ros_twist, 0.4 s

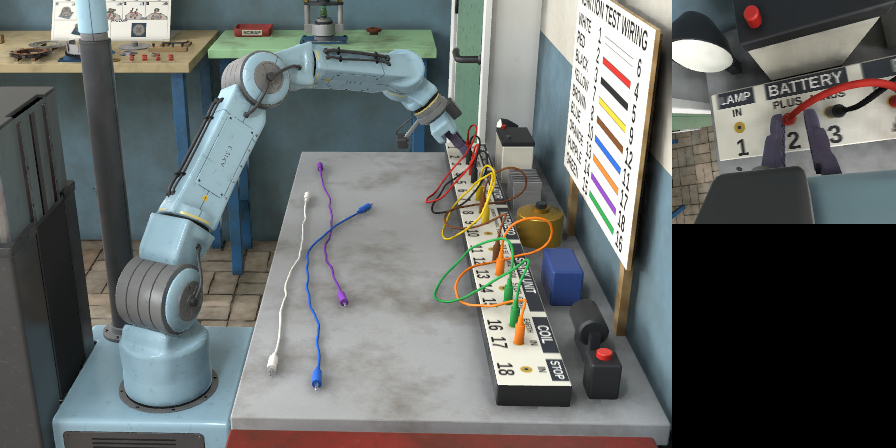R 585 446 50, 66 0 -75, -1 -100 0, 21. Base. Camera 412 -1302 597, -5 92 -38, 100 4 -1

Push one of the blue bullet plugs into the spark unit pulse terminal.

twist: {linear: {x: -0.049, y: 0.008, z: 0.032}, angular: {x: 0.00, y: 0.00, z: 0.00}}
gripper: {position: 0.021}
cmd_vel: {linear: {x: 0.000, y: 0.000}, angular: {z: 0.000}}
